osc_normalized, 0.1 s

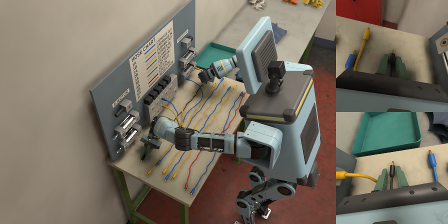R 614 -417 17, 21 -73 -64, -98 -19 -11, 24. L 617 381 16, 5 77 -64, 100 -4 2, 22. Base. Camera -133 1167 1489, 40 -56 -72, -85 -53 -6

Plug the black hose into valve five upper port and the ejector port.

[-0.002, 0.002, 0.001, 0.008, 0.005, -0.001, 1.00, 0.004, 0.002, -0.004, 0.000, 0.000, 0.000, 1.00, 0.000, 0.000, 0.000]
